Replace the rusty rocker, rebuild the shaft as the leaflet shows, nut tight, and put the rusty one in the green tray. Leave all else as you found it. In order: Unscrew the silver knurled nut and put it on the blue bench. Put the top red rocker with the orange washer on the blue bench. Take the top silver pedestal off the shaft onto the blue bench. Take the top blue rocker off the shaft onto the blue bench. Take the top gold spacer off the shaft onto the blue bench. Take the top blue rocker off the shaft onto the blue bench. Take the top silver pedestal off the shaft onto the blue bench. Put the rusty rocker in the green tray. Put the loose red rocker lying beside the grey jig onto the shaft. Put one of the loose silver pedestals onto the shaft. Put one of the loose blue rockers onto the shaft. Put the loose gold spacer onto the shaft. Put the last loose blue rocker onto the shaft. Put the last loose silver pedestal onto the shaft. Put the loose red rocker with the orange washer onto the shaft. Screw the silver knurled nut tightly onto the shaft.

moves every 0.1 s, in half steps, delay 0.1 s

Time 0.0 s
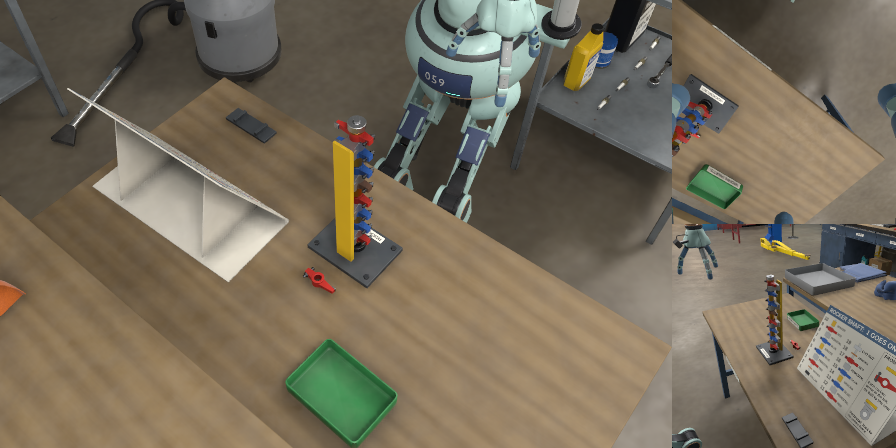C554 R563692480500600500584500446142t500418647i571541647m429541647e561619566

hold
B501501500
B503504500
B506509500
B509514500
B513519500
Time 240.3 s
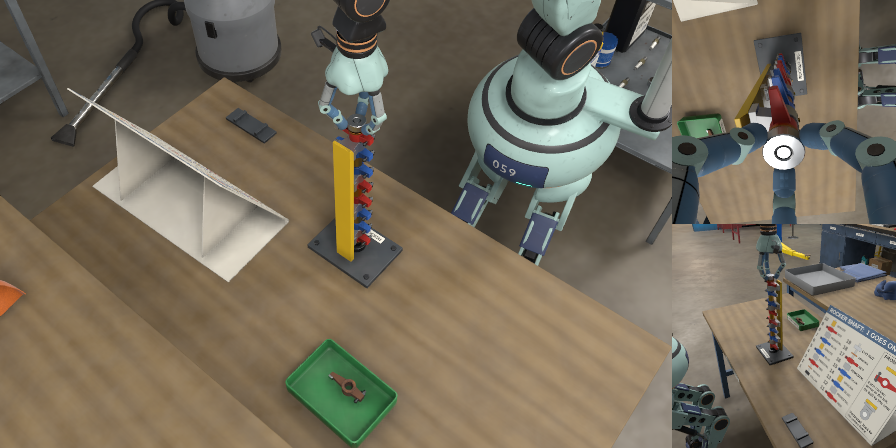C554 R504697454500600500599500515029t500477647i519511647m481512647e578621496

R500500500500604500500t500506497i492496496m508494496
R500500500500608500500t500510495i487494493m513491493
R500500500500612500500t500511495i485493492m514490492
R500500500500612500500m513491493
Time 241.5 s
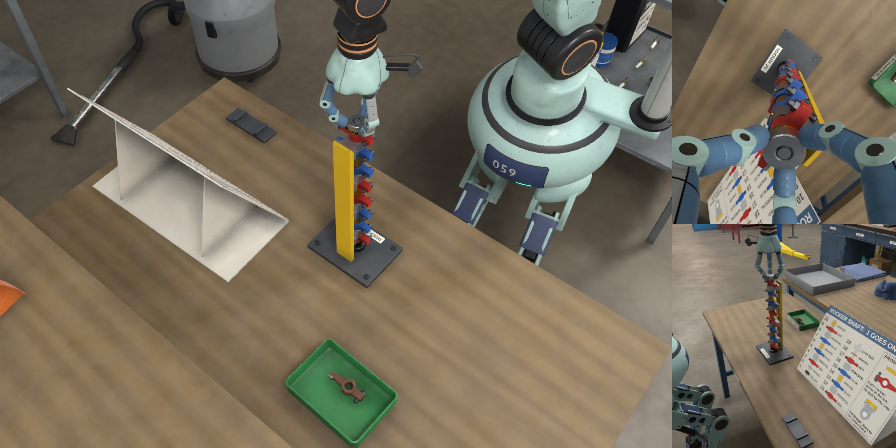C554 R504697454500600500435500424026t500479646i518510646m482511646e578621496

R499500502500610500500
R499498502500608500500
R499498502500610500500
R499500502500610500500
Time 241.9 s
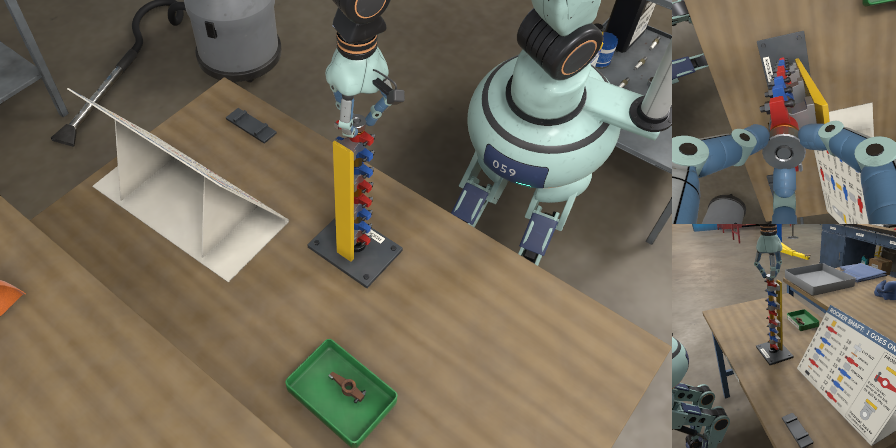C554 R504698454500600500400500496026t500479646i518510646m482511646e578621496

R499500502500610500500
R499498502500610500500
R499498502500610500500
R499500502500608500500
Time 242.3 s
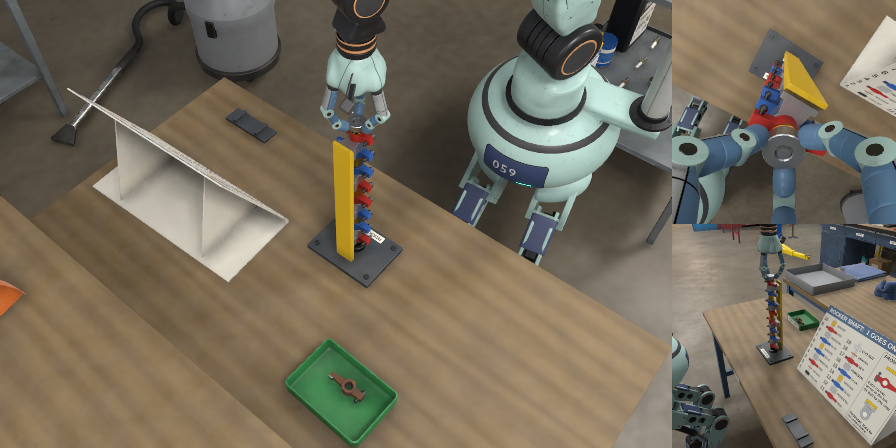C554 R504698454500600500429500571026t500479646i518510646m482511646e578621496

R499500502500610500500
R501498503500608500500
R502498501500608500500
R500498500500612500500
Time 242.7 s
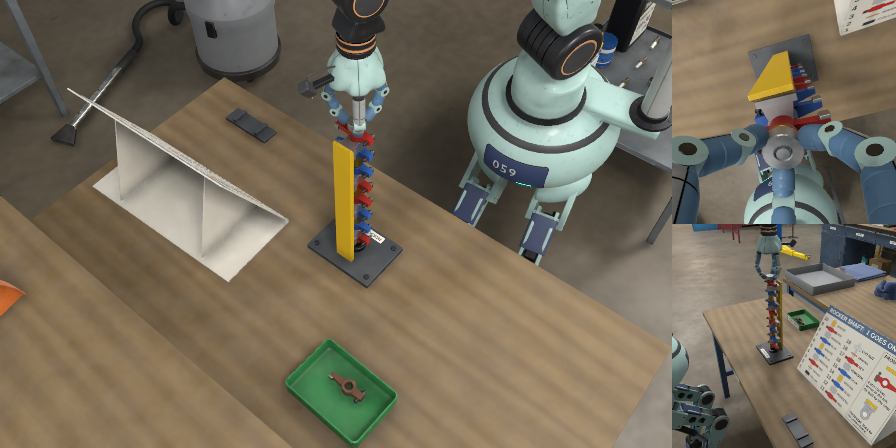C554 R504698454500600500504500600026t500479646i518510646m481510646e578621496

R500498500500610500500
R500498500500604500500
R500498500500562500500
R500498500500524500500
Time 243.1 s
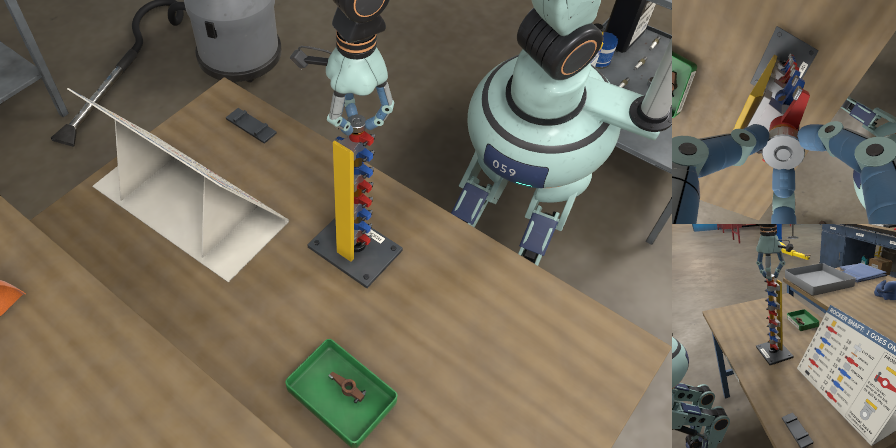C554 R504698454500600499571500570026t500479646i518510646m481511646e578621496

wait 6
R500496500
hold
hold
Rt500505498i493497497m507496497
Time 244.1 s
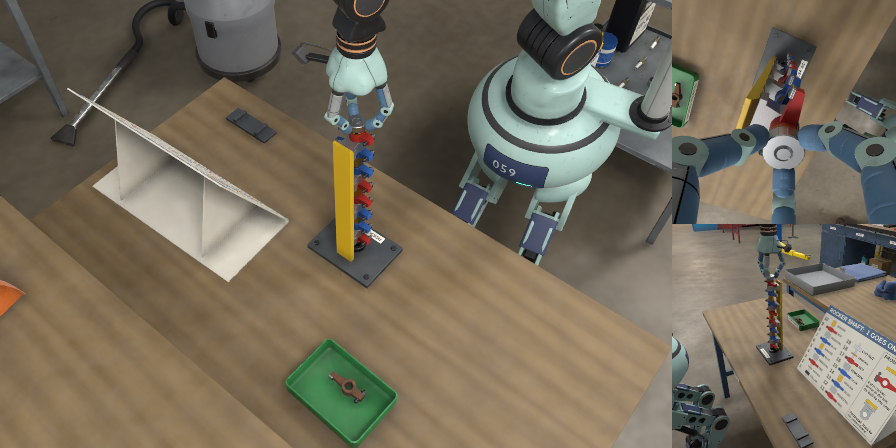C554 R504698454500600499574500567026t500479646i518510646m481511646e578621496

R500498500500490500500t500499500i500499500m501500500
R500498500500452500500t500498500i502501500m498501500
R500498500500414500500t500496500i504502500m497502500
R500500500500396500500t500494500i506503500m495503500
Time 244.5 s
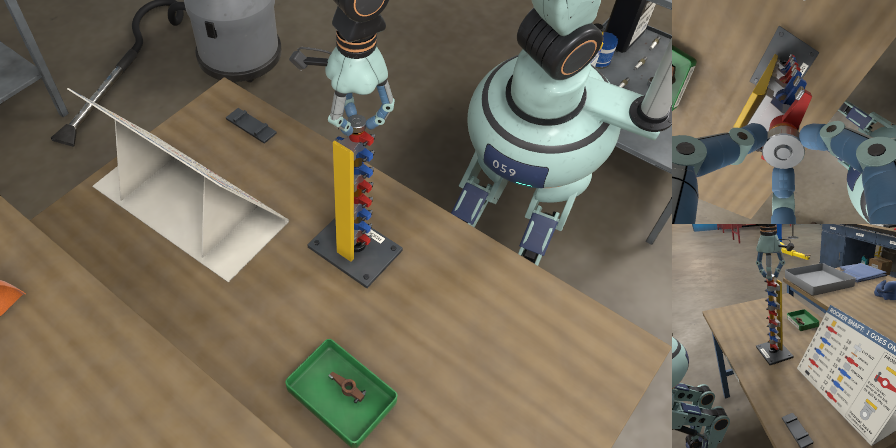C554 R504697454500600499556500583030t500477646i519511646m480511647e578621496

R500500500500388500500i506503500m495503500
R500500500500390500500i504502500m497502500
R500500500500390500500
R500500500500390500500
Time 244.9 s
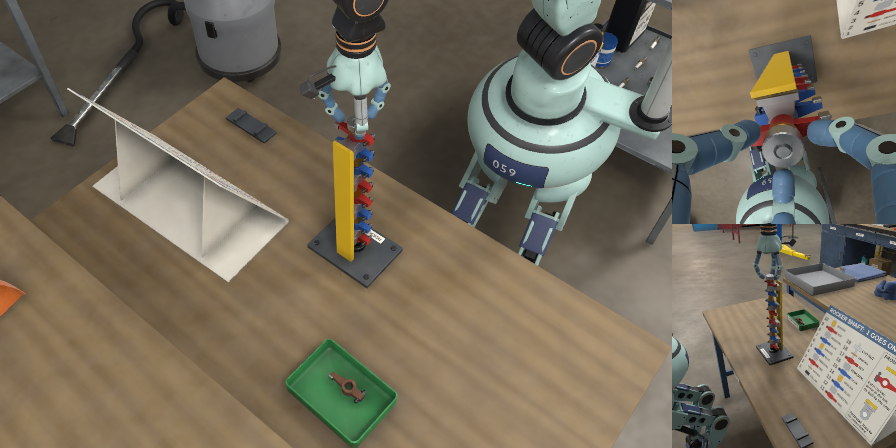C554 R504697454501600500478500597041t500471646i525514646m475514646e578621496

R500500500500390500500
R500502500500390500500
R500502500500390500500
R500500500500392500500
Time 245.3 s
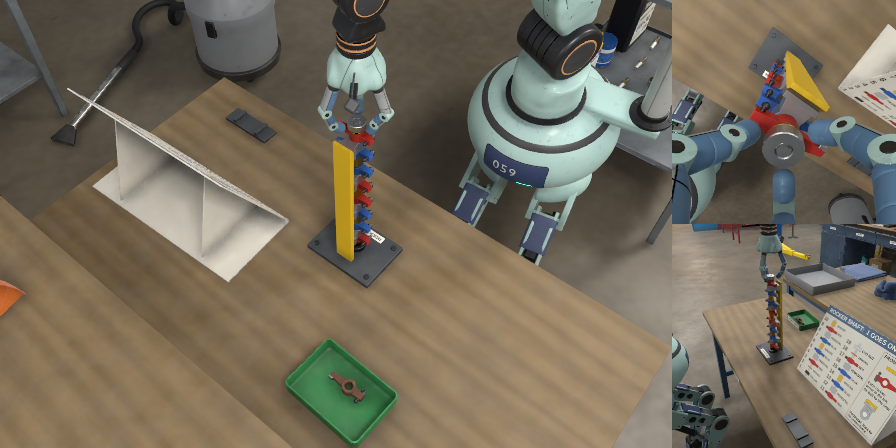C554 R504697454500600500413500549041t500471646i525514646m475514647e578621496

R500498500500392500500
R500500500500388500500
R500500500500390500500
R500500500500390500500
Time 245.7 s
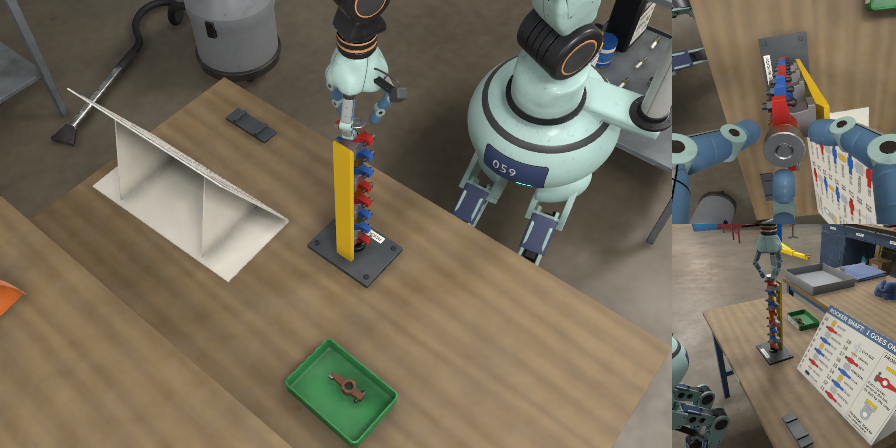C554 R504697454500600501405500469041t500471646i525514646m475514647e578621496

R500500500500392500500
R500500500500390500500
R500500500500392500500
R500500500500392500500
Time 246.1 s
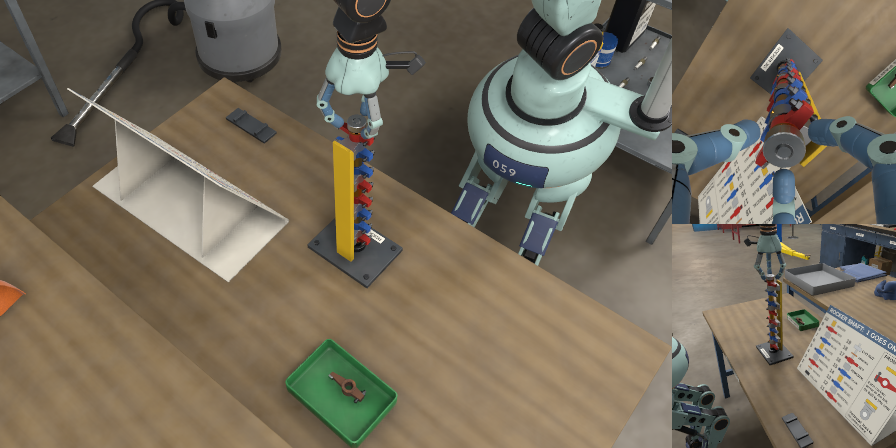C554 R504697454500600500458500409041t500471646i525514646m475514647e578621496

R500500500500390500500
R500500500500388500500
R500500500500390500500
R500500500500390500500
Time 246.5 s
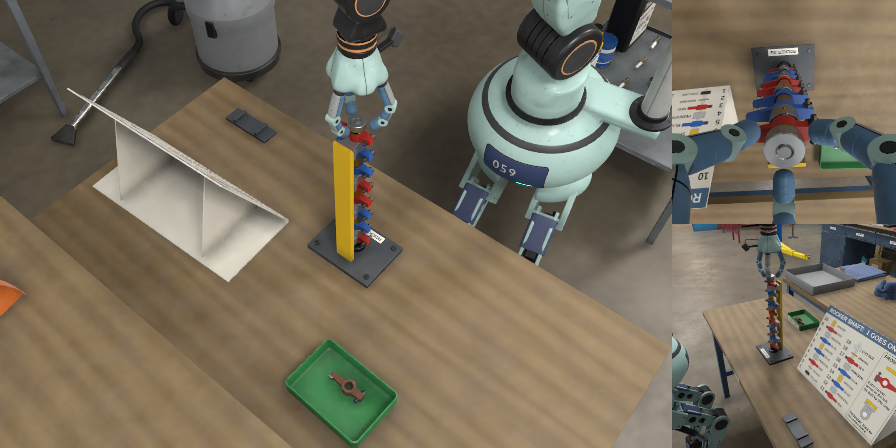C554 R504697454500600500538500408041t500471646i525514646m475514647e578621496

R500500500500390500500
R500500500500388500500
R500500500499390502500
R500500500499390502500
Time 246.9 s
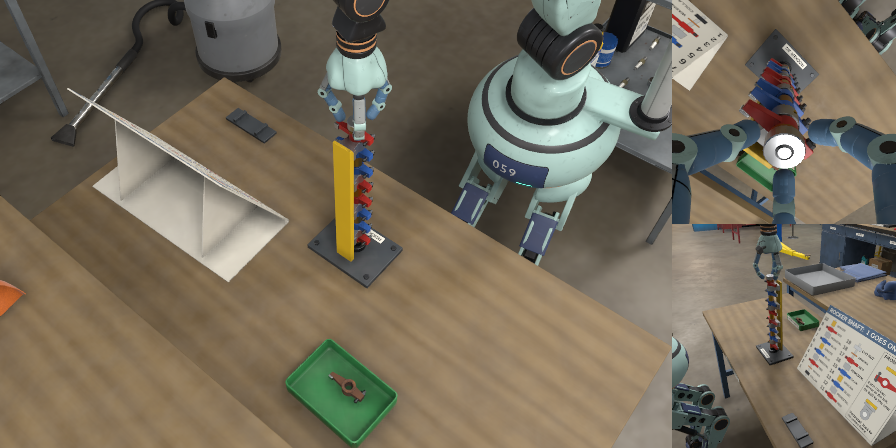C554 R504697454500600500594500466041t500471646i525514646m475514647e578621496

R500500500500398500500
R500500500500434500500
R500500500500476500500
hold
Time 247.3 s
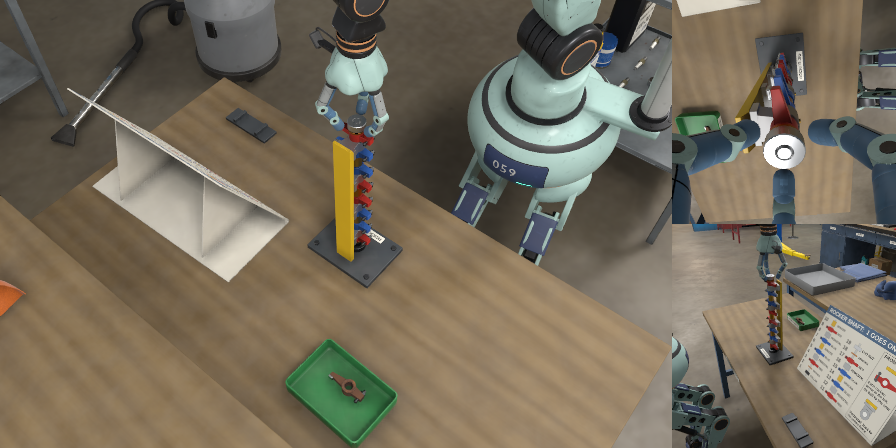C554 R504697454500600499597500524041t500471646i525514646m475514647e578621496

hold
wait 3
R500502500
hold
hold
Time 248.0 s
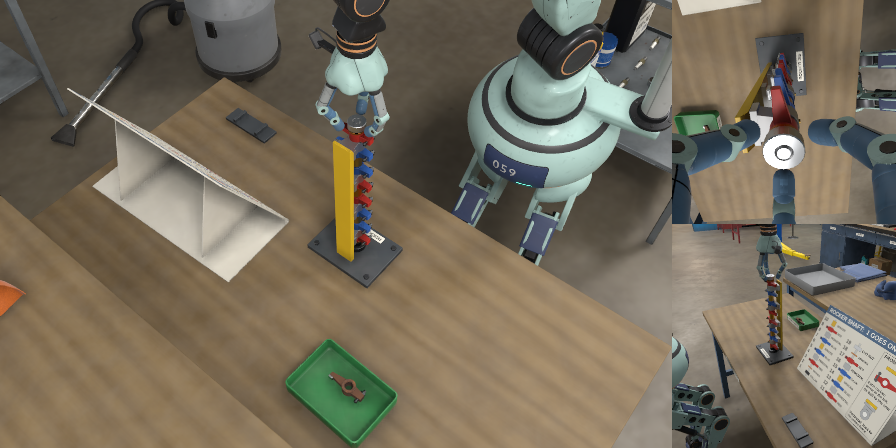C554 R504698454500600500597500524041t500471646i525514646m475514647e578621496

hold
Rt500505500i496498500m504498500
R500500500500502500500
Rm504498500
R500500500500502500500t500505500i496498500m504498500
R500500500500502500500i496498500m504498500
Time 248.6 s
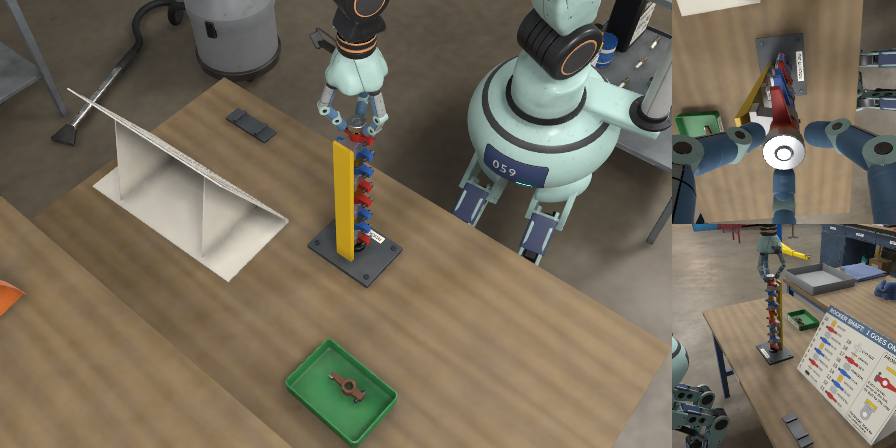C554 R504698454500600500597500523033t500476646i522513646m478513647e578621496

R500500500500510500500t500505500i496498500m504498500
R502500501500548500500t500499500i496498500m500499500
R502502501500588500500t500503499i497498499m504497499
R500502500500606500500t500508497i492496496m509494496
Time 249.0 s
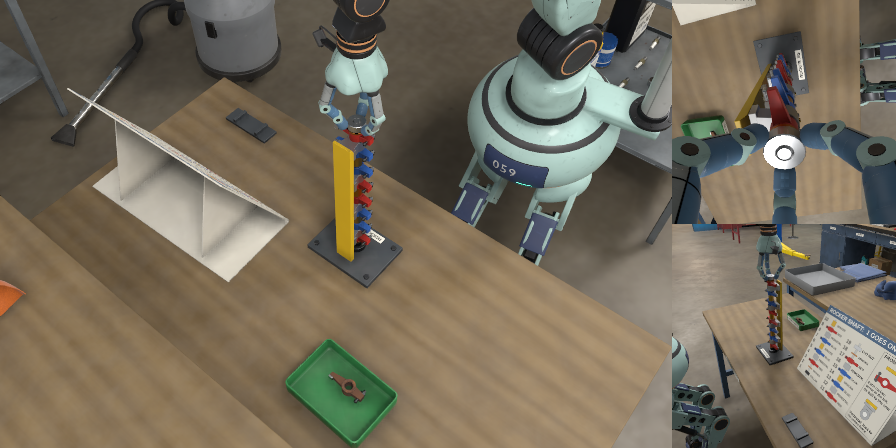C554 R504698454500600499600500508028t500478647i519511647m481512647e578621496

R500500500500610500500t500513495i488494494m514491493
R500500500500610500500i487494494
R500500500501610498500m513491493
R500500500501610498500i487493494
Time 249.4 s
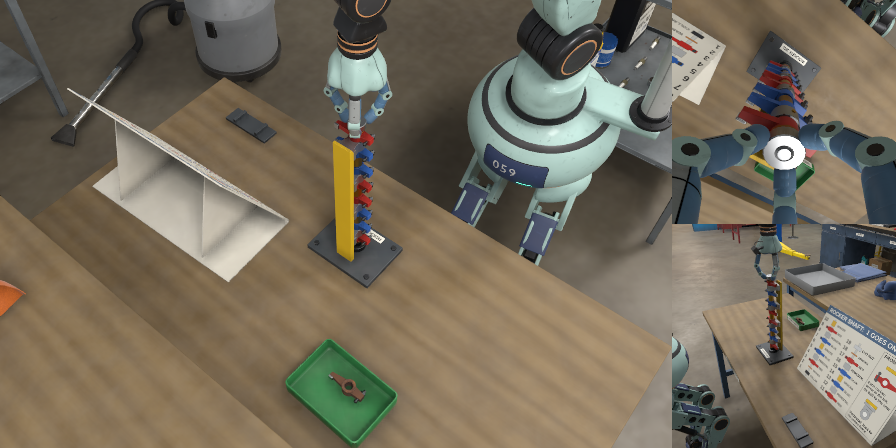C554 R504698454499600500575500433026t500479647i518510646m482511647e579620496

R500500500500610500500
R500500500500610500500
R500500500500610500500
R500500500500610500500
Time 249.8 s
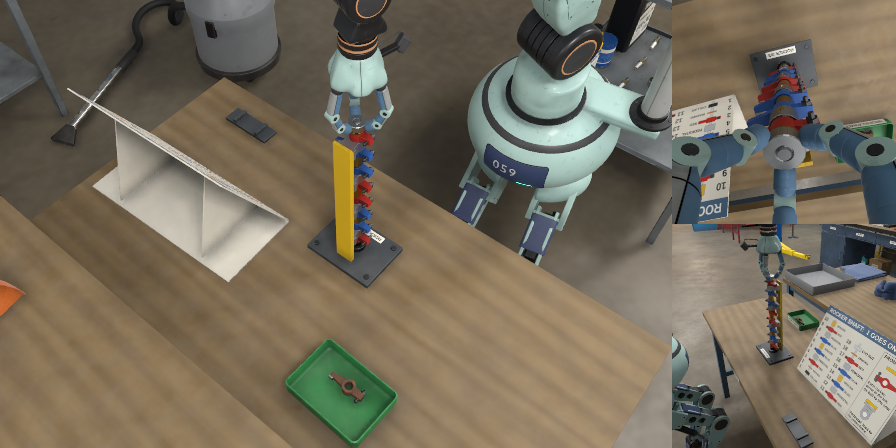C554 R504698454500600500502500400026t500479647i518510646m482511646e578621496

R500500500500610500500
R500500500500610500500
R500500500500610500500
R500500500500610500500
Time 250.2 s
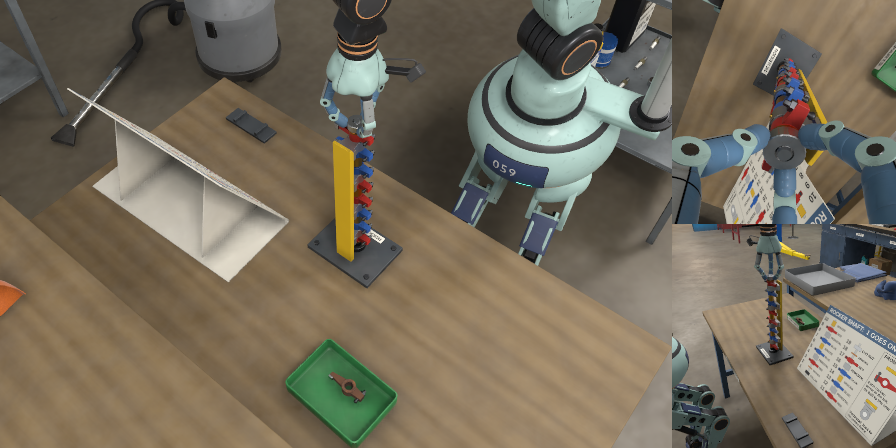C554 R504698454500600501428500431026t500479647i518510646m482511646e578621496

R500500500500610500500
R499500502500612500500t500511495i487494494m512490493
R499500502500610500500
R499500502500612500500
